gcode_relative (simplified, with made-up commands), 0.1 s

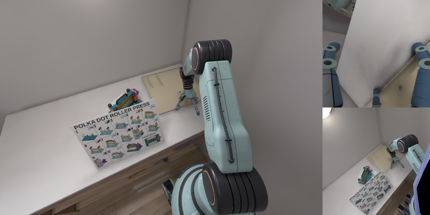R 393 -216 32, -49 3 -87, 87 -5 -49, 142, tips 0 -92 141, 80 47 140, -80 46 141. Base. Head -26 54. Camera 37 178 732, 52 -25 -81, -44 -90 0

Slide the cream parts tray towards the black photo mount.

M100 (index) -0.8 -0.7 0.9
